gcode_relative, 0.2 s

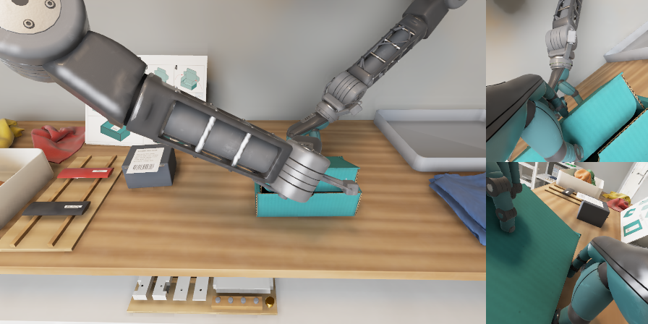R 26 -68 50, -20 15 -97, 42 91 5, 35, tips 14 12 125, 15 82 125, 6 43 71, -10 40 63. L -84 -9 108, 35 -29 -89, -69 56 -45, 30, tips 16 -16 124, 15 -78 125, 6 -44 68, -10 -41 60. Base. Camera -486 324 471, 76 -33 -55, -41 -91 -1

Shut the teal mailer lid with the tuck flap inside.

T1 G91 G1 X0.0 Y0.0 Z0.0 A0.0 B0.0 C0.0 S37.2
T1 M100 (thumb) -0.1 -1.1 -0.1
T2 G91 G1 X0.0 Y0.0 Z0.0 A0.0 B0.0 C0.0 S28.5
T2 M100 (middle) 0.0 -0.2 2.7
T2 M100 (ring) 0.0 0.8 2.8
